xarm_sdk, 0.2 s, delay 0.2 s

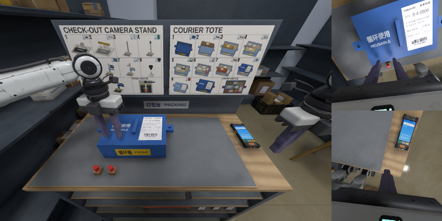R 378 -383 166, 0 0 -100, 10 -99 0, 0. L 445 213 159, -9 0 -100, -13 -99 1, 44. Base. Head 0 38. Camera 156 0 506, 79 0 -62, 0 -100 0
right.set_servo_cartesian([378.0, -382.7, 165.9, -179.9, -0.1, 5.7])
right.set_gripper_position(0)
left.set_servo_cartesian([445.3, 212.9, 159.1, 179.3, 5.2, -7.4])
left.set_gripper_position(295)
base.move(0.0, 0.0, 0.0)
head.move(0.1, 38.1)

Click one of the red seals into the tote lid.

right.set_servo_cartesian([378.1, -382.5, 166.0, -180.0, -0.1, 5.7])
left.set_servo_cartesian([379.9, 268.3, 125.2, 179.8, 1.1, -13.3])
